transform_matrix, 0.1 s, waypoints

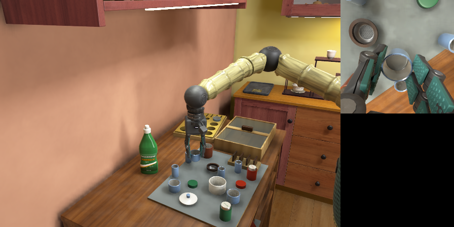R 686 83 844, -1 0 -100, 82 57 0, 42. Camera 224 939 1408, 52 -77 -38, -83 -55 -2
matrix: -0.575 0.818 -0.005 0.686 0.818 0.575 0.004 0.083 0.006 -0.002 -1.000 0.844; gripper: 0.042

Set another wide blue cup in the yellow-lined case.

matrix: -0.571 0.821 -0.006 0.692 0.821 0.571 0.002 0.058 0.005 -0.004 -1.000 0.877; gripper: 0.037
